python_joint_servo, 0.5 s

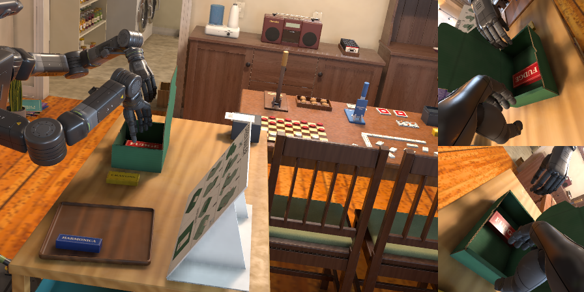R joints 92 21 -65 85 90 -74 -34, 548 21 120, 21 1 -98, -3 100 0, 67, tips 15 5 125, 21 86 126, 4 87 126, -13 90 123, -28 89 109. L joints 77 60 -40 99 95 -84 -40, 524 294 143, 23 8 -97, -35 94 0, 30, tips 15 -24 124, 21 -69 126, 4 -69 125, -12 -70 121, -27 -72 109. Torso joints 184. Base. Camera 772 -1620 779, 2 93 -38, 99 2 12
right.servo_j([1.610, 0.363, -1.131, 1.482, 1.579, -1.295, -0.598])
right.gripper.move(0.067)
right.move_thumb(0.015, 0.005, 0.125)
right.move_index(0.021, 0.086, 0.126)
right.move_middle(0.004, 0.087, 0.126)
right.move_ring(-0.013, 0.090, 0.123)
right.move_little(-0.028, 0.089, 0.109)
left.servo_j([1.338, 1.049, -0.694, 1.730, 1.659, -1.462, -0.691])
left.gripper.move(0.030)
left.move_thumb(0.015, -0.024, 0.124)
left.move_index(0.021, -0.069, 0.126)
left.move_middle(0.004, -0.069, 0.125)
left.move_ring(-0.012, -0.070, 0.121)
left.move_little(-0.027, -0.072, 0.109)
torso.move(0.184)
base.move(0.000, 0.000, 0.000)

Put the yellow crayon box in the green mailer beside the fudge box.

right.servo_j([1.579, 0.503, -1.081, 1.583, 1.627, -1.336, -0.637])
right.gripper.move(0.076)
right.move_thumb(0.015, 0.002, 0.124)
right.move_index(0.021, 0.092, 0.126)
right.move_middle(0.004, 0.093, 0.126)
right.move_ring(-0.013, 0.093, 0.121)
right.move_little(-0.028, 0.094, 0.107)
left.move_index(0.021, -0.070, 0.126)
left.move_middle(0.004, -0.070, 0.125)
